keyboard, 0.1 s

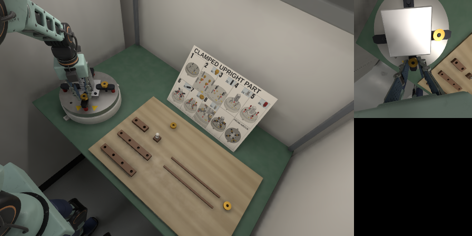R -307 681 534, 0 100 1, 96 0 28, 28. Base. Camera 821, 10 83 55, 99 -12 0

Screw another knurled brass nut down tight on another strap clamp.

> e12 x10
